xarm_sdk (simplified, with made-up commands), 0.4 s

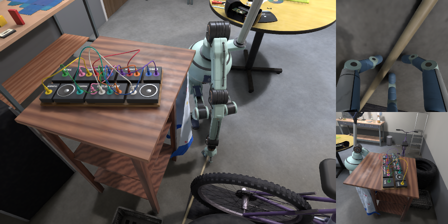R 361 -74 15, 0 0 -100, 57 82 0, 48, tips 0 -32 147, 27 16 146, -28 16 146. Base. Camera 1029 -449 1478, -63 7 -77, 17 98 -5
arm.set_servo_cartesian([361.3, -73.8, 14.7, 179.8, 0.1, 145.1])
arm.set_gripper_position(286)
arm.move_thumb(0.0, -31.9, 146.5)
arm.move_index(27.4, 16.2, 146.4)
arm.move_middle(-27.7, 16.3, 146.4)
base.move(0.0, 0.0, 0.0)

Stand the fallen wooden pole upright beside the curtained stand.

arm.set_servo_cartesian([359.0, -75.6, 14.7, 180.1, -0.4, 145.1])
arm.set_gripper_position(215)
arm.move_thumb(0.0, -24.7, 146.5)
arm.move_index(22.3, 13.2, 146.4)
arm.move_middle(-22.5, 12.8, 146.5)
